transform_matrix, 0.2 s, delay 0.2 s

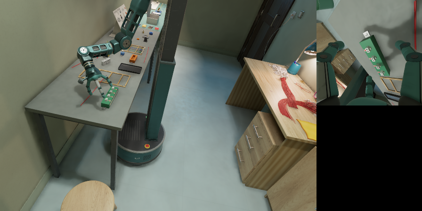R 289 306 899, -41 10 -91, 30 -92 -24, 137, tips 0 -75 152, 67 39 153, -68 39 153. Base. Camera 110 1286 1620, -15 -77 -62, -98 6 16
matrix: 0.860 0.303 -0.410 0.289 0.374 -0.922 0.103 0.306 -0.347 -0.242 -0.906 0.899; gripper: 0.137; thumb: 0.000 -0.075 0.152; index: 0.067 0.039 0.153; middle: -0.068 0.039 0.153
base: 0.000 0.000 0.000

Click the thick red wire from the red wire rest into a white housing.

matrix: 0.856 0.504 -0.117 0.312 0.517 -0.843 0.148 0.292 -0.024 -0.187 -0.982 0.920; gripper: 0.108; thumb: 0.000 -0.065 0.152; index: 0.050 0.029 0.153; middle: -0.052 0.030 0.153
